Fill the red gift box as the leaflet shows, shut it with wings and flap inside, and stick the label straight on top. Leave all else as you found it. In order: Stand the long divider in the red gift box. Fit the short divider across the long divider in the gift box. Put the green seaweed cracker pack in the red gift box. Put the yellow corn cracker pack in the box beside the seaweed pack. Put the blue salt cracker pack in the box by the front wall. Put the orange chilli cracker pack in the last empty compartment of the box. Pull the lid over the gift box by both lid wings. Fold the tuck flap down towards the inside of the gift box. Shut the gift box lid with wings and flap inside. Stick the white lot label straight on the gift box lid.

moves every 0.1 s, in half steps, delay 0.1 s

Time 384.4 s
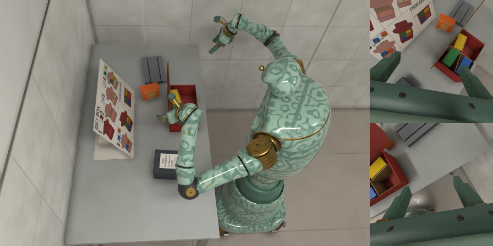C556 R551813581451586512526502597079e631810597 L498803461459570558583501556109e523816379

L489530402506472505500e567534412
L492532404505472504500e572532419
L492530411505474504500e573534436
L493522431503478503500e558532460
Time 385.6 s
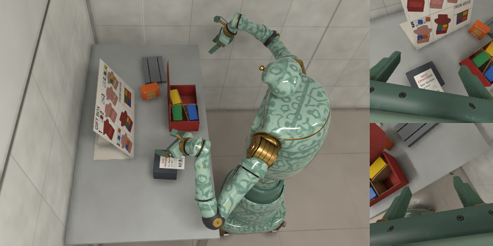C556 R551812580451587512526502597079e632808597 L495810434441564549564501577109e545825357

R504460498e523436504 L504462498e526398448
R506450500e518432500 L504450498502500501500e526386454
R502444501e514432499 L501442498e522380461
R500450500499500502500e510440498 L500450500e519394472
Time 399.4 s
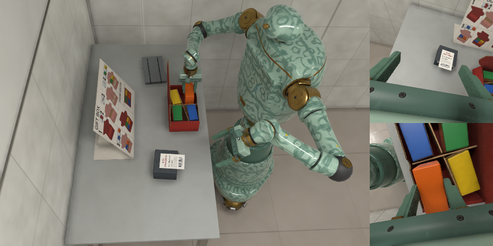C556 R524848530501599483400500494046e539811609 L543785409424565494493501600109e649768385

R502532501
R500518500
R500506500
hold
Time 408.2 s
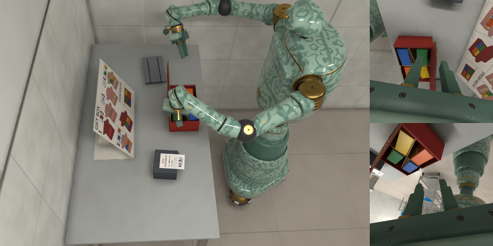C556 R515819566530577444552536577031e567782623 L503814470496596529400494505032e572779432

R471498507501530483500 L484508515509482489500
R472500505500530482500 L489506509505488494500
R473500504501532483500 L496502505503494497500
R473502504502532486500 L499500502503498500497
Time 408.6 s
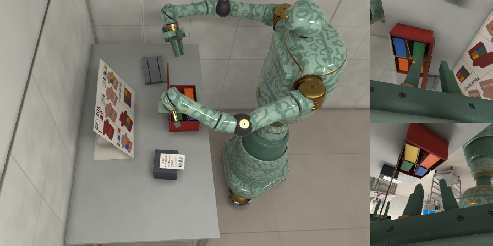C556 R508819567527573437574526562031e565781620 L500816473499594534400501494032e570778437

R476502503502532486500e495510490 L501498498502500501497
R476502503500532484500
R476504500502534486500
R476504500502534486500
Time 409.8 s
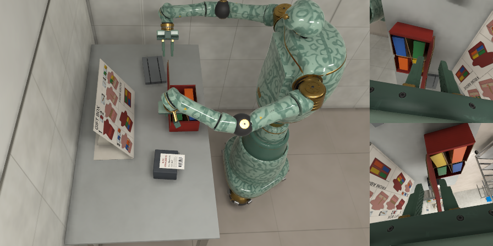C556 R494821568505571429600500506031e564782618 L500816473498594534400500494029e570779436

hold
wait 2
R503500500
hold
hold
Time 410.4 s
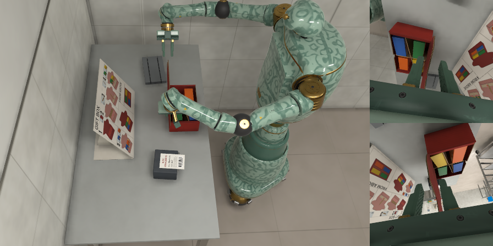C556 R495821568504571430600500506031e564782619 L500816473498594534400500494029e570779436

hold
R499514483 L498512512498500499500
R498528469499498502495 L495524522
R499532465 L495532525498498499500
R500532466502500501497 L497534521498498499496
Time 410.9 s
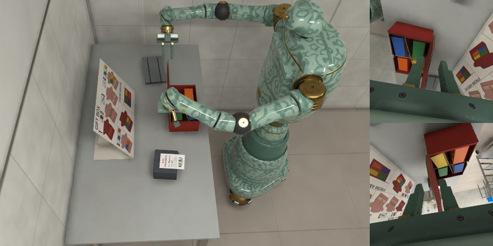C556 R494825563505570429600500507026e563785615 L499819476499594534400501494029e569780440

R503530469 L500534516
R504524474500500500500 L501534514499500502494
R502514486 L501532511
L502528510
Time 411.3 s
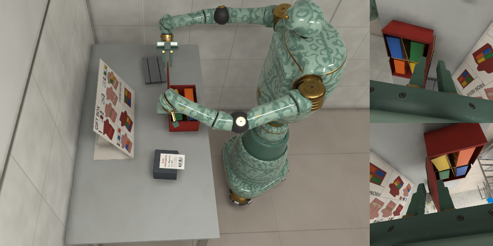C556 R494831557505571429600500507022e563788612 L499827480499594533400501494022e569784442

L500514506
hold
hold
R501498498500500500495 L502498501502500501495
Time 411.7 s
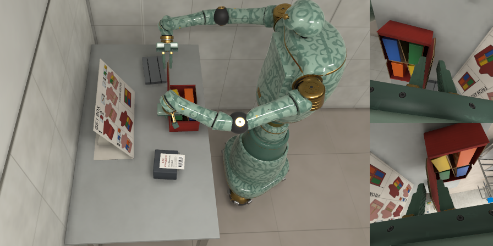C556 R494832557505571429600500507022e563788612 L499830481499594533400501494022e569785443

hold
R501498498500500500495 L501500498500500500495
hold
R502500501500500500497 L502498501500500500497
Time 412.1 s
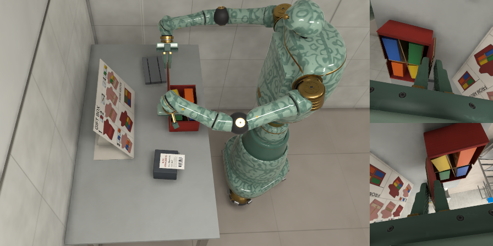C556 R494832557505571429600500507012e563788612 L499830480499594533400501494012e569785443

L502498501
R502500501500500500497 L500498500500500500497
hold
hold
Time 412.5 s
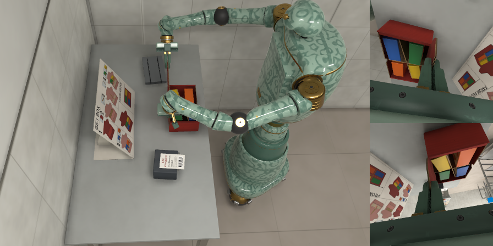C556 R494832557505571429600500507003e563788612 L499830481499594533400501494003e569785443

hold
R507498501502514501497 L507500501500486500497
R513498500502528501500e532506570 L513500500500472500500
R518500500502532501500 L516500503499466502500
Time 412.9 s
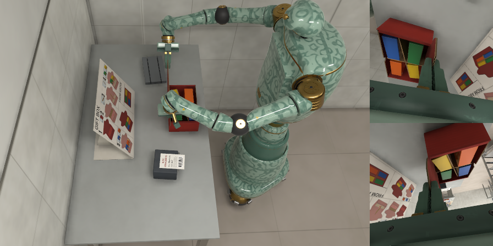C556 R496832557497571430600501496003e567789619 L500830481495594533401501483002e571787439

R518500500500534500504 L517500504500466500504
R518500497500536500500 L517500504500464500500
R517500496500536500500 L516500506500464500500
R517500496500536500500 L515500507500464500500
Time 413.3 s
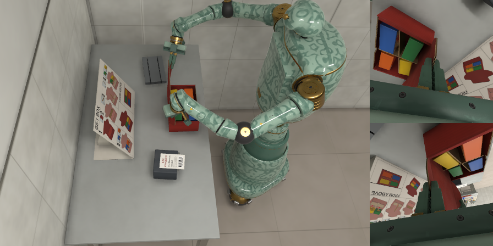C556 R499832556477571433595501469003e574789632 L503830482485594530410499457002e575789432

R515500495500536500500 L513500509500464500500
R515500495500532500500 L513500509500466500500
R514500493500530500500 L513500509501470498500
R512500492500530500500 L511500509501470498500
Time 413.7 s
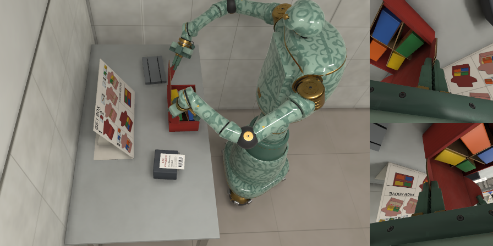C556 R503832555460570441584502445003e578787637 L506830483477594525424499435002e577790428

R513500490500532500500 L512500510500468500500
R513502490499532502500 L514500512500468500500
R515502489500534503500 L512500513500468500500
R516502487500534503500 L512502513500466503500
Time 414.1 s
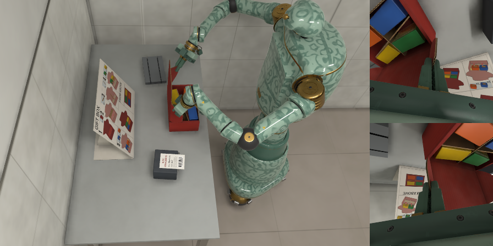C556 R506832553445569453567502425003e579789638 L508830485470593518443498418002e578790427

R515504486499534504500 L514502515502466504500
R513504485499534507500 L514502515502466504500
R513506485499534507500 L513504516502466507500
R513508485498532509500 L515504516502468510500
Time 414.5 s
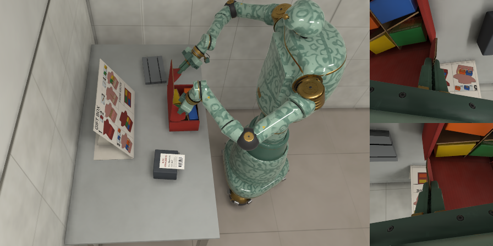C556 R509832550430565469543503410003e579796633 L511831488460591510469497405002e578791427

R515508486497530513500 L515506516504470511500e503518508
R515510486497528516500 L515508516504472514500
R516512487497526516500 L517510514503476515500
R516514487497522516500 L517512514504478517500
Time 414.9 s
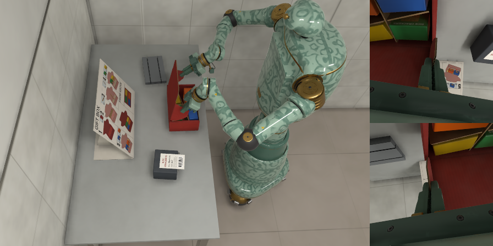C556 R512834548418555484521503402003e580807626 L514833491449586501492496400002e579794429

R515514489496520517500 L515512513504480517500
R515514489497516516500e511534475 L515512513504484517500
R515514492497512516500 L515514510503490515500
R515516495499508517500 L515516507501494517500
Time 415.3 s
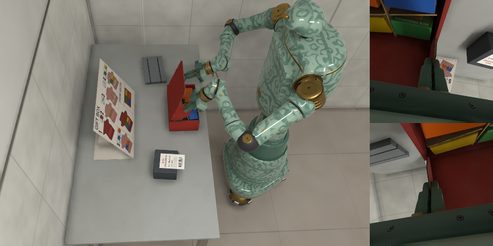C556 R515837546409541494507500400003e584815620 L517835493437577495506499400002e581800430

R514518496499504517500 L516518506500498518500
R513520498500500518500 L515520505500500518500
R511520499502498520500 L515520505500502518500
R513522500503496521500 L513522503497504519500
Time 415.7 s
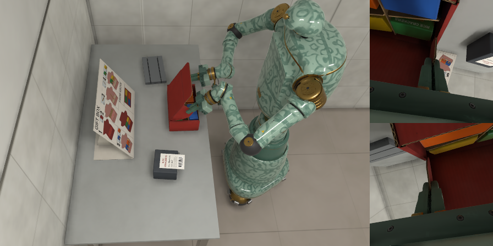C556 R517840546404526495505498400003e588820620 L520838493425565494508501400003e585805428

R510522501504496520500 L513522503497504519500
R508518499503498515500 L512520502497504516500
R507514498502498510500e501504496 L509516502498504512500e507506495
R504508498503498505500
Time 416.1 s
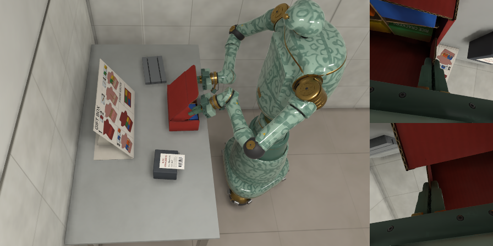C556 R519844546401512493506499400003e590822620 L522842493416554494507500400002e589809427

R501504498 L503506503498502499500
hold
hold
L500504503500502497516
hold
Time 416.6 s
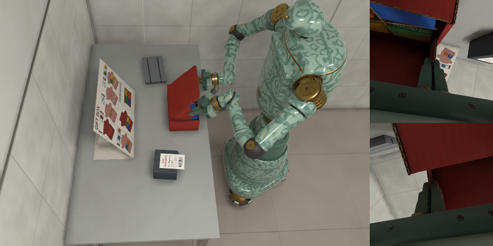C556 R519844546401511493507499400003e590822620 L522842493416553494507500400003e589809427

L500502500
hold
hold
hold
L508492499
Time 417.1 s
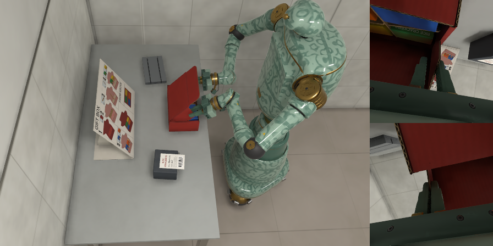C556 R519844546401511493507499400003e590822620 L523842494416554495506500400018e588809427

L526482501
L537474503
L542468507
L536458520502502494497e495504512
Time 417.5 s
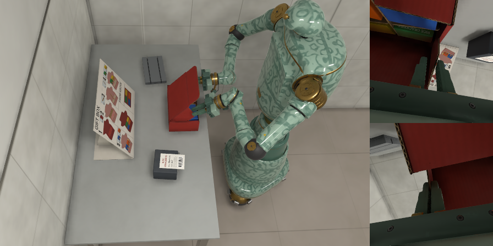C556 R519844546401511493507499400003e590822620 L529838494416554495506500400018e591811427

L524448539505504488500e479500527
L517440551506506484500e469500545
L513436556507506482500e467500554
L511436554509506484495e466496561
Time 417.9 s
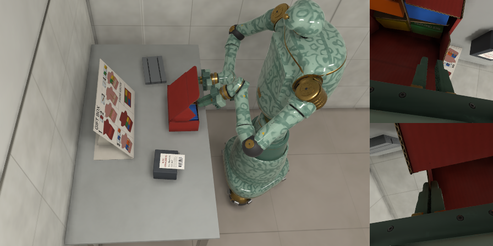C556 R519844546401511493507499400003e590822620 L534826503422562500502504400015e585811435

L513438556509506484500e464492564
L510438556506508484500e462482563
L504436556505512485500
L495448549502520491497
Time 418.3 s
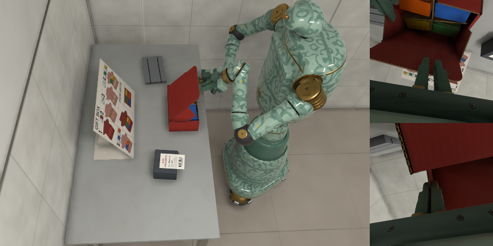C556 R519844546401511493507499400003e590821620 L536812516430571509497509400010e576807449

L480470533498528499500
L467486520496532505500
L464496511495534509500
L465500510495534512495
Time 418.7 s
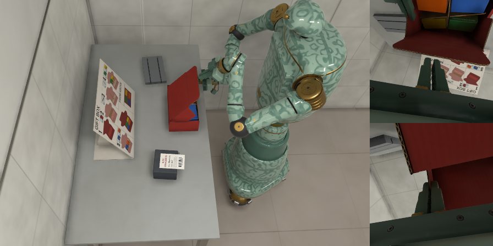C556 R519844546401511493507499400003e590822620 L531806523434572521476507403005e575805449

L467500508494530513500
L475510505495524509500
L486524501498514506500
L497532500499506504500
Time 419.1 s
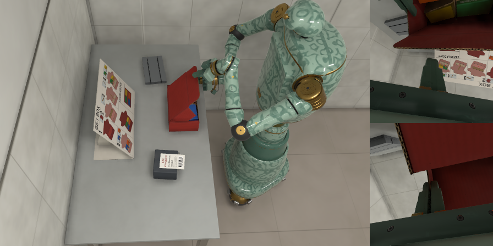C556 R519844546401511493507499400003e590821620 L525808524435569532457501410000e577806446

L508528499502502504500
L517522499503500505500
L521518500503500505500
L523518501503500505500
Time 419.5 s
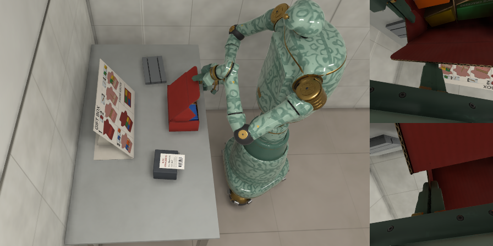C556 R520844546401511493507499400003e590822620 L527814525433566533456500410000e581811443

L523520501503500505500
L521524503503502505500
L520526501503502505500
L517526501503500505500
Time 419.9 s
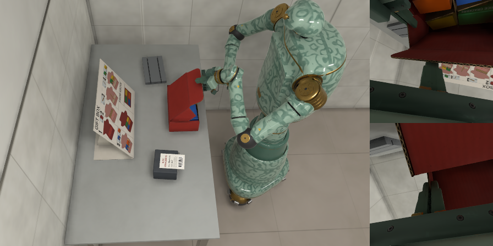C556 R520845546401512492508499400003e590822620 L531818525429561535455500411000e586815441

L513528500502500504500
L510530501502500504500
L507532501503500505500
L504532498503500505500
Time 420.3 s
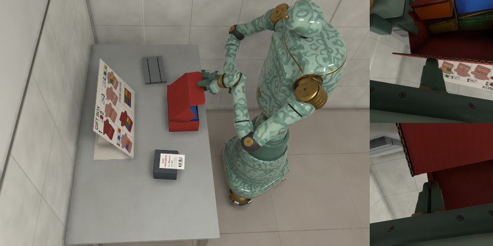C556 R520845546401512492508500400003e590821620 L533823525427557536456500410000e590819439

L500532497503500505500
L496532499503500505500
L493530499503500505500
L496524499502500504500
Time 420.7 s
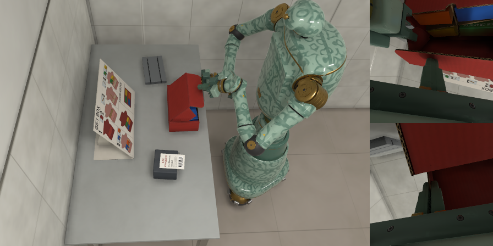C556 R519844546401512492508500400003e590821620 L533830525424552538456500410000e594821437

L500514500
hold
hold
R500498500501502498515
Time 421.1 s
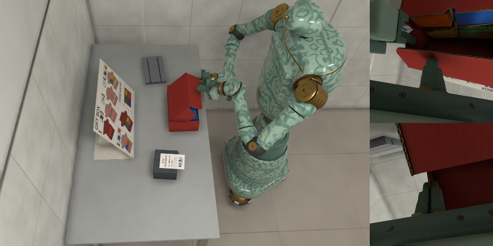C556 R519844546401512492508500400003e590821620 L532832525423551538456500410000e595822437

hold
hold
hold
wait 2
R506500500
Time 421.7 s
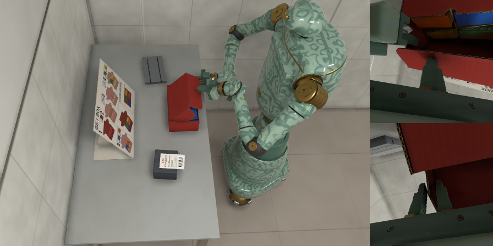C556 R519844546401512493507500400018e590822619 L533832525423551538455500410000e595822437

R523498501
R540494503
R550490503
R546486508497500497497e518502518
